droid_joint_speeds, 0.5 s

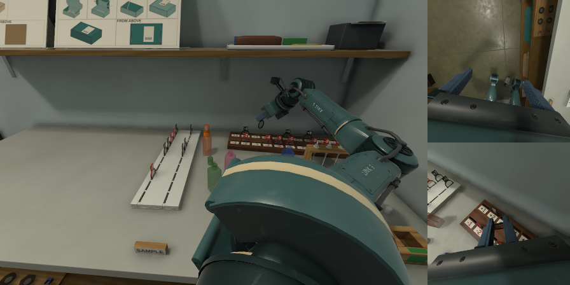R joints 101 127 -82 77 -87 61 -30, 164 -818 128, 59 -42 -69, -47 -87 14, 19. L joints 128 25 -113 69 124 -98 39, 520 169 247, 0 0 -100, 0 -100 0, 110. Torso joints 253. Base. Head -67 29. Camera 65 -84 407, 34 -80 -49, -92 -39 0

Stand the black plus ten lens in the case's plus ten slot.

[-0.09, 0.26, 0.04, -0.11, -0.25, -0.11, 0.39, 0.85, 0.00, 0.00, 0.00, 0.01, 0.00, 0.00, 0.00, 0.00, 0.001, 0.000, 0.000, 0.000, 0.00, 0.00]
